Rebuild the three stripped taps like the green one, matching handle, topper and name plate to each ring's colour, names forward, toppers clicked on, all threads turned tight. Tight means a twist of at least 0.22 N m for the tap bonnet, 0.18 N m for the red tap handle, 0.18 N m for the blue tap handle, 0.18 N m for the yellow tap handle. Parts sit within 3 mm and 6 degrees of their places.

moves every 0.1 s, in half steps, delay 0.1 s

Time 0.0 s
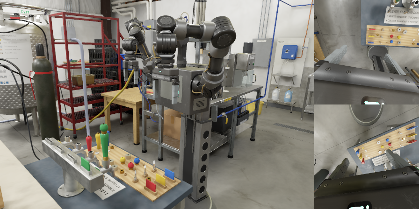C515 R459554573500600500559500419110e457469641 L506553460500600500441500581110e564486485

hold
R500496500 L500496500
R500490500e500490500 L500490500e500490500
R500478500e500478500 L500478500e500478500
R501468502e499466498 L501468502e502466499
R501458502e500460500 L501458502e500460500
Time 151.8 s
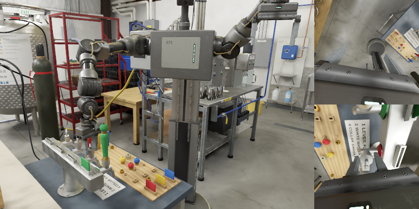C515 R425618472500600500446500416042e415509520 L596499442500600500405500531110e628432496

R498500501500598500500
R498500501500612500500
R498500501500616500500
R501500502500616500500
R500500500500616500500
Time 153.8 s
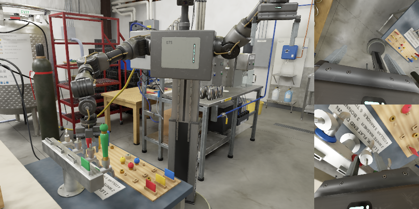C515 R425617472500600500599500517042e412527527 L596499442500600500405500531110e628432496

R500500500500518500460
R500500500499502498490
R500500500500478500490
R500500500500436500490
R500500500500400500500
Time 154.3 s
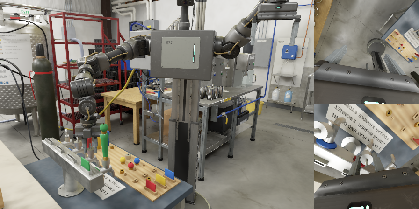C515 R425618472500600500598500522033e412527527 L596499442500600500405500531110e628432496

R500500500500386500500
R500500500500384500500e500474490
R500500500500386500500
R500500500500386500500
R500500500500384500500
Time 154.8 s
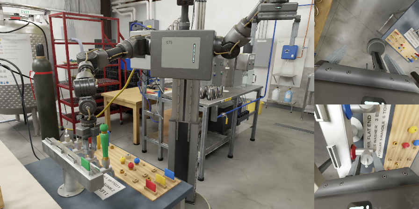C515 R425618472500600500542500591033e411522525 L596499442500600500405500531110e628432496

R500500500500384500500
R500500500500386500500e504472489
R500500500500384500500
R500500500500384500500
R500500500500384500500
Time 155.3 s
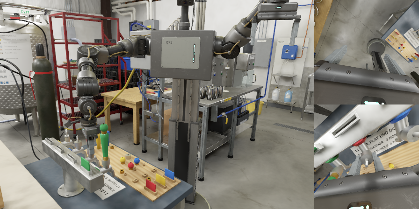C515 R425618472500600500444500583033e412516523 L596499442500600500405500531110e628432496

R500500500500384500500
R500500500500384500500
R502498499500384500500
R500498500500384500500e503490497
R500498500500386500500e500500500
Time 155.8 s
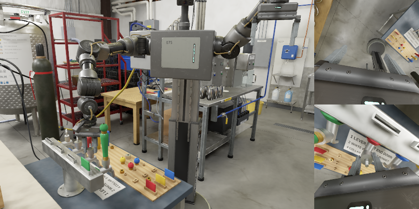C515 R425617472500600500401500484033e414510520 L596499442500600500405500531110e628432496

R500500500500386500500e502500499
R500500500500384500500e502500499
R500498500500404500500
R500498500500448500500
hold
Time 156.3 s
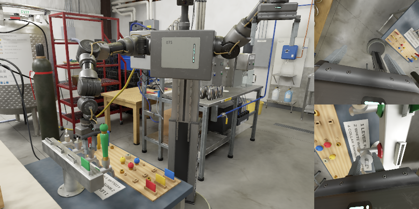C515 R425617472500600500446500416033e415509520 L596499442500600500405500531110e628432496

hold
hold
R500496500
R500492500
R500490500
R500490500
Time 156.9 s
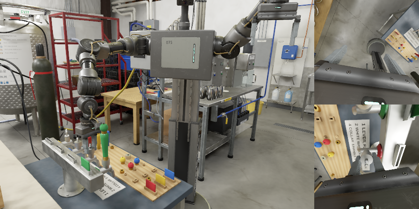C515 R425616472500600500446500416033e415509520 L596499442500600500405500531110e628432496

R500490500
R500490500
R501492502
hold
hold
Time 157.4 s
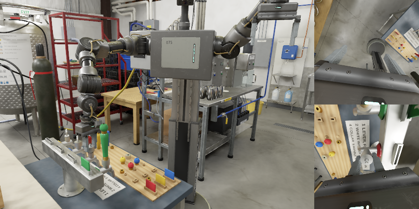C515 R425614472500600500446500416033e414507520 L596499442500600500405500531110e628432496

hold
R498486501
R498470501
R500460500
R502460499
R503468500
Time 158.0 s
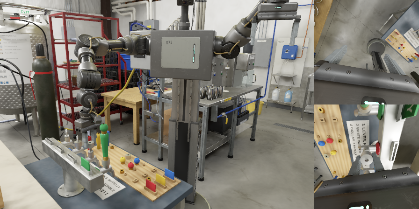C515 R425607472500600500446500416033e412502521 L596499442500600500405500531110e628432496

R500478500
R500488500
hold
hold
hold
hold
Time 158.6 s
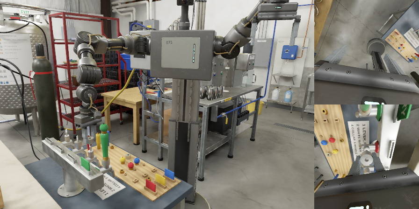C515 R425604472500600500446500416033e412500522 L596499442500600500405500531110e628432496

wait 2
R498502501
R498504501
R498506501
R501508502
R501510502
R500510500
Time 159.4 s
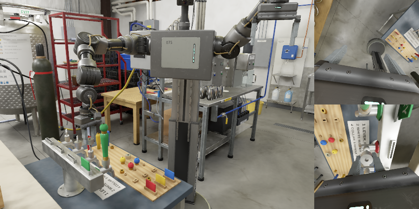C515 R425606472500600500446500416033e412501522 L596499442500600500405500531110e628432496

R500510500
R500512500
R500512500
R500510500
R502510499
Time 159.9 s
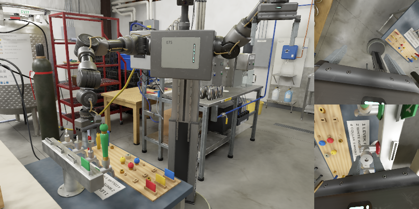C515 R425609472500600500446500416033e413503521 L596499442500600500405500531110e628432496

R503510500
R503510500
R502510499
R502510499
R500510500
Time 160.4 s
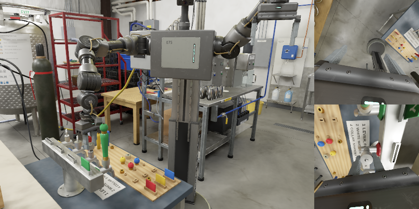C515 R425612472500600500446500416033e414506520 L596499442500600500405500531110e628432496

R498510501
R497510503
R497510503
R498510501
R500512500
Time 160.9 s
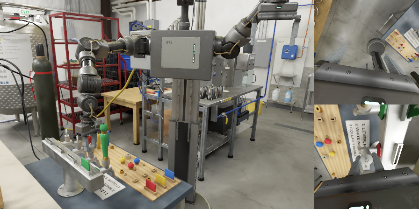C515 R425615472500600500446500416033e414507520 L596499442500600500405500531110e628432496

R500512500
R500510500
R500508500
R500508500
R500500500
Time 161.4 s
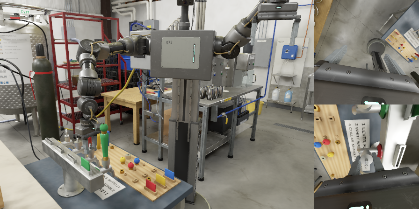C515 R425617472500600500446500416033e415510520 L596499442500600500405500531110e628432496

hold
hold
hold
hold
hold
R500500500500546500500
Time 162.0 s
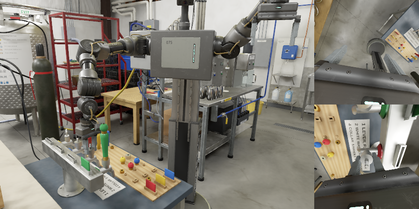C515 R425617472500600500446500416033e415510520 L596499442500600500405500531110e628432496

R500500500498592501500
R500500500498614501500
R500500500498616501500
R500500500498618501500
R500500500500616500500
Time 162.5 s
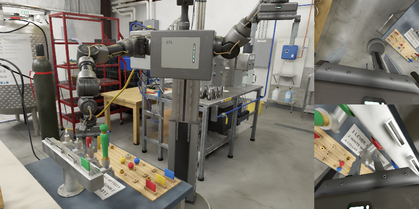C515 R425618472500600500400500493033e412516523 L596499442500600500405500531110e628432496

R500500500500616500500
R500500500498618501500
R500500500500618500500
R500500500500616500500
R500500500500618500500
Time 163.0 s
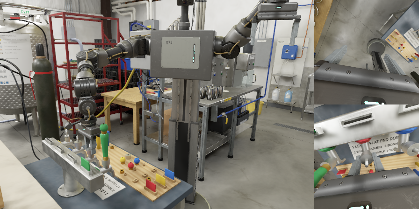C515 R425618472500600500435500576033e412521525 L596499442500600500405500531110e628432496

R500500500500616500500e501516504
R500500500500618500500
R500500500500616500500
R500500500500618500500e501514504
R500500500500616500500e500504503
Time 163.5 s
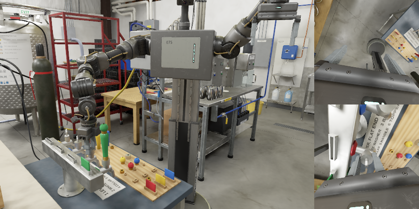C515 R425618472500600500543500590033e412527527 L596499442500600500405500531110e628432496

R500500500500616500500e500498497
R500500500500618500500
R500500500500616500500e500500500
R500500500500616500500
R500500500500616500500e502498496
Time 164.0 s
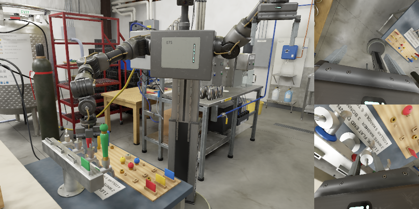C515 R425618472500600500600500510033e412528527 L596499442500600500405500531110e628432496

R500500500500618500500
R500500500500616500500e500498500
R500500500500610500500
R500500500500570500500
R500500500500528500500
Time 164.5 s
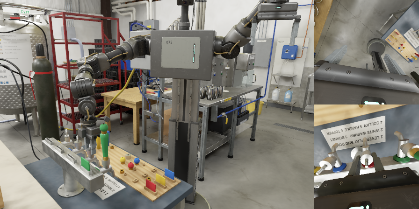C515 R425618472500600500570500429033e412528527 L596499442500600500405500531110e628432496

hold
hold
R500500500500500500510
R500500500500500500509
hold
hold
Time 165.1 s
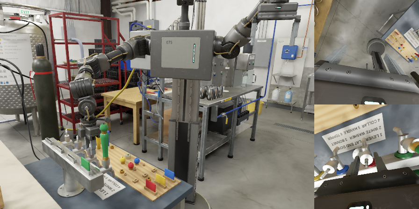C515 R425618472500600500566500425042e412529527 L596499442500600500405500531110e628432496

R500500500500492500500
R500500500500452500500
R500498500500406500500
R500498500500380500500e496474493
R500498500500376500500
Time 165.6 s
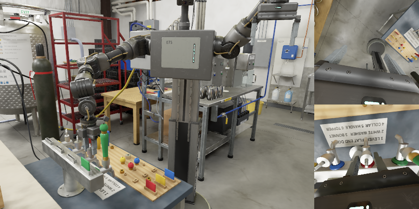C515 R425618472500600500592500461042e412526527 L596499442500600500405500531110e628432496

R501500502500374500500
R501500502500374500500
R500500500500374500500e503472487
R500500500500374500500
R500498500500374500500
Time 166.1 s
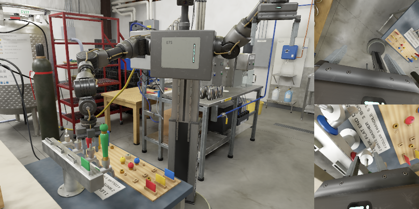C515 R425618472500600500576500565042e412519524 L596499442500600500405500531110e628432496

R501498502500374500500
R500500500500374500500
R500500500500374500500e510466484
R500500500500376500500
R500498500500374500500
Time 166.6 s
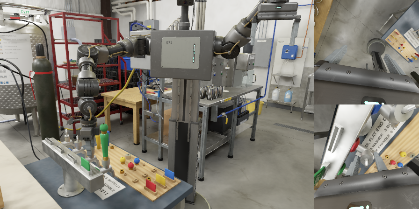C515 R425618472500600500485500599042e413514522 L596499442500600500405500531110e628432496

R501500502500374500500e505484496
R500498500500374500500e502494499
R498500501500374500500e500498500
R500500500500374500500e500502500
R500500500500376500500e498502504
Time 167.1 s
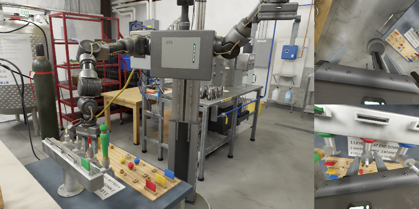C515 R425618473500600500402500518042e414510520 L596499442500600500405500531110e628432496

R500500500500374500500e498504501
R498500501500374500500e498500501
R500500500500384500460e500496503
R500500500500424500460
R501500502500468500460
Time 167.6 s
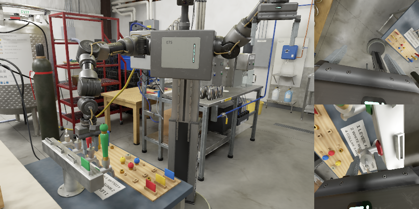C515 R425618472500600500436500423042e414510520 L596499442500600500405500531110e628432496

R500500500500494500460
hold
hold
R500500500500510500500
R500500500500550500500
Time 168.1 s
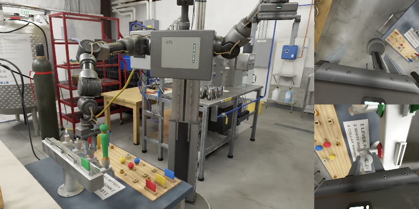C515 R425618472500600500439500421033e414510520 L596499442500600500405500531110e628432496

R500500500500596500500
R500500500499622498500
R500500500499626498500
R500500500500626500500
R500500500500626500500
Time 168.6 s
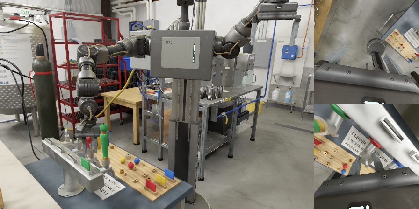C515 R425618472500600500400500495033e412515523 L596499442500600500405500531110e628432496

R500500500500628500500
R500500500500626500500
R500500500500624500500
R500500500500626500500
R500500500500624500500
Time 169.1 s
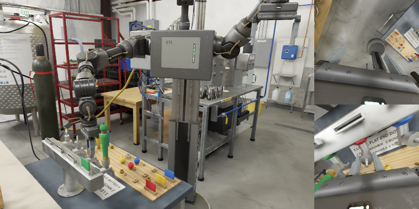C515 R425618472500600500452500588033e412523525 L596499442500600500405500531110e628432496

R500500500500626500500
R500500500500626500500
R500500500500626500500e500504503
R500500500500626500500
R500500500500626500500e498498501
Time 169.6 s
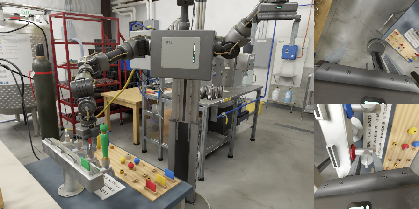C515 R425618472500600500567500574033e412528527 L596499442500600500405500531110e628432496

R500500500500626500500e498496501
R500500500500626500500
R500500500500626500500e500500500
R500500500500626500500e498498501
R501500502500628500500e498498501
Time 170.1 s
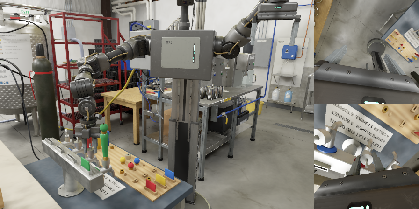C515 R425618472500600500596500472033e412528527 L596499442500600500405500531110e628432496

R501500502500618500500
R501500502500574500500
R501500502500530500500
R501498502500506500500
hold
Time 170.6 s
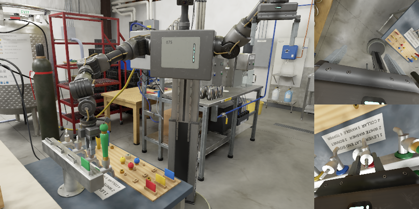C515 R425618472500600500566500425033e412529528 L596499442500600500405500531110e628432496

hold
R501498502500500500510
R501498502500500500509
hold
hold
R500500500500472500500
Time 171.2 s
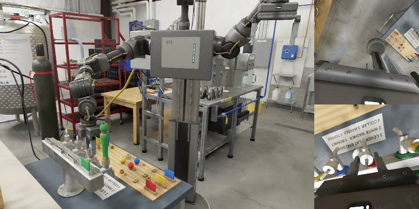C515 R425618473500600500566500425042e412529528 L596499442500600500405500531110e628432496

R499500498500426500500
R499500498500390500500e498476491
R500500500500378500500
R501500502500374500500
R501498502500374500500
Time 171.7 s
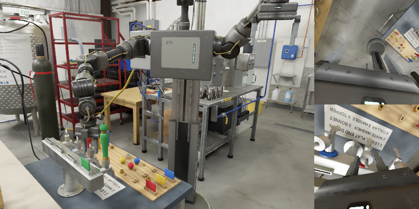C515 R425618472500600500600500493042e412526526 L596499442500600500405500531110e628432496

R500500500500374500500e501470492
R499500498500376500500
R500500500500374500500
R500498500500374500500
R500498500500376500500
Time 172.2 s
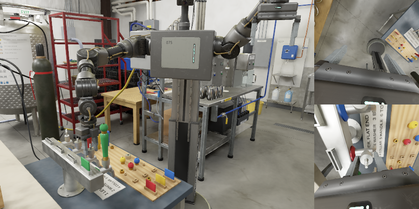C515 R425618472500600500549500587042e412519524 L596499442500600500405500531110e628432496

R500500500500376500500e508470488
R501500502500374500500
R500498500500374500500
R500500500500376500500
R500500500499374498500e502488496
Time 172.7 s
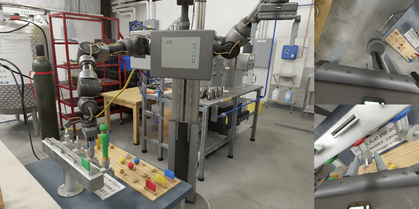C515 R425618472500600501444499583042e414512521 L596499442500600500405500531110e628432496

R500500500499374498500e498496501
R498500501500374500500e500500500
R498500501498374501500e497502503
R500500500500374500500e500502500
R500500500500376500500e500500500
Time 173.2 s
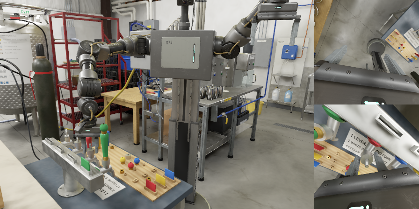C515 R425618472500600500401500486042e414511520 L596499442500600500405500531110e628432496

R500498500500372500500e500498500
R498498501500400500460
R500500500500450500460e500502500
R500500500500486500460
R502500499500498500490
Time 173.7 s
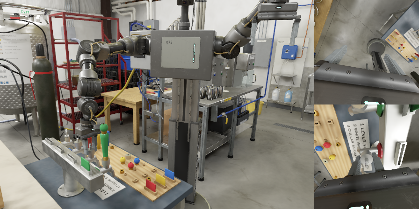C515 R425618473500600500441500420033e414511520 L596499442500600500405500531110e628432496

R502500499500526500490
R502500499500574500490
R502500499499612498500
R500500500499626498500
R500500500500628500500
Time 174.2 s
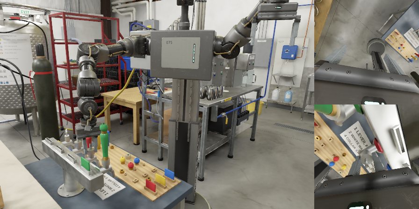C515 R425618473500600500407500462033e413514522 L596499442500600500405500531110e628432496

R500500500500628500500
R500500500500626500500
R500500500500624500500
R500500500500624500500
R500500500500626500500
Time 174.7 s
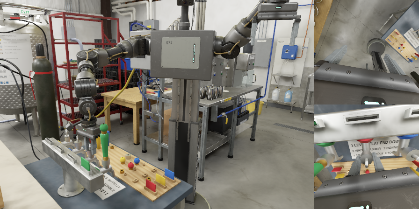C515 R425618473500600500426500567033e412521525 L596499442500600500405500531110e628432496

R500500500500626500500
R500500500500628500500e501518507
R500500500500624500500
R500500500500626500500
R500500500500624500500e500508503
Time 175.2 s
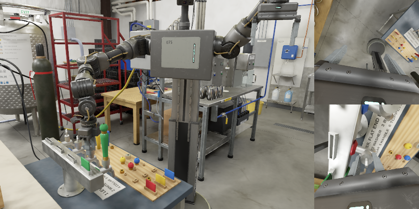C515 R425618472500600500528500596033e412527527 L596499442500600500405500531110e628432496

R498500501500626500500e498498501
R498500501500626500500e498500501
R498500501500626500500e498500501
R500500503500626500500e499500498
R501500502500626500500e500500500
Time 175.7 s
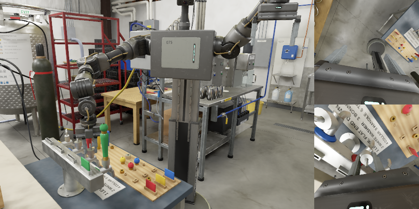C515 R425618472500600500600500505033e412528527 L596499442500600500405500531110e628432496

R501500502500624500500e500500500
R501500502500626500500
R501500502500598500500
R501500502500552500500e500504500
hold
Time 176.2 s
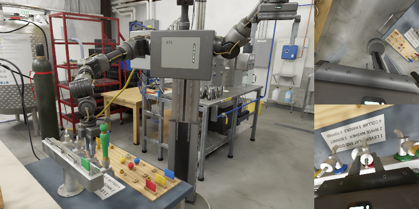C515 R425618472500600500567500426033e412529528 L596499442500600500405500531110e628432496

hold
hold
R501500502500500500510
R501500502500500500509
hold
hold
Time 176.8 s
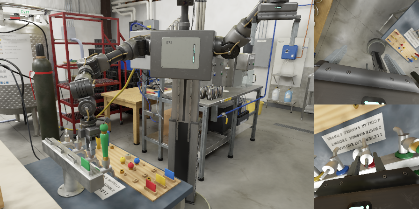C515 R425618472500600500566500425042e412529528 L596499442500600500405500531110e628432496

R500500500500492500500
R500500500500450500500
R500500500500404500500
R500498500500380500500
R500498500500376500500
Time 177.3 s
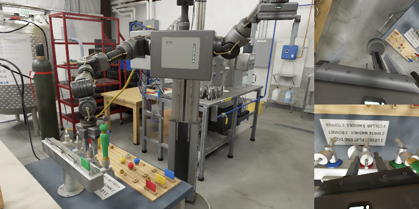C515 R425618473500600500592500461042e412528527 L596499442500600500405500531110e628432496

R500500500500374500500e500472490
R500500500500374500500
R500500500500374500500
R500500500500374500500
R500498500500374500500e504470489
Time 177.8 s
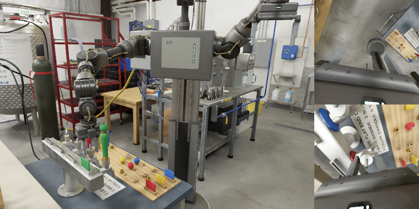C515 R425618472500600500567500574042e412521525 L596499442500600500405500531110e628432496

R500498500500376500500
R500498500500374500500
R500500500500372500500
R500500500500374500500
R500500500498374501500e510468484
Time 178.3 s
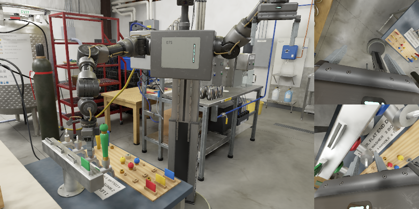C515 R425618472500600501473500596042e413515522 L596499442500600500405500531110e628432496

R500500500500376500500e508480491
R501498502500374500500e502490499
R500500500500374500500e500500500
R498500501500374500500e498498504
R498500501500374500500e498500501
